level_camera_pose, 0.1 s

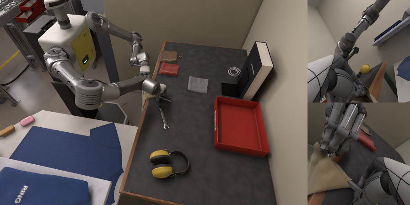R 33 895 750, 9 99 -4, 44 0 90, 0, tips 18 40 122, 19 64 123, 7 47 73, -11 45 65. L -72 853 808, 4 71 -71, -14 70 70, 0, tips 18 -45 135, 18 -56 136, 6 -48 132, -11 -51 132. Base. Camera 1820, -1 78 62, 100 1 0
R508724438509599496544500590000t500500500i500500500m500500500r500500500 L482713452504571429486570570000t500500500i500500500m500500500r500500500 B500500500

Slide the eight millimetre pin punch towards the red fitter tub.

R510723437509599496545500589000t500504498i500495498m500500499 Lt504471487i503518493m500502499
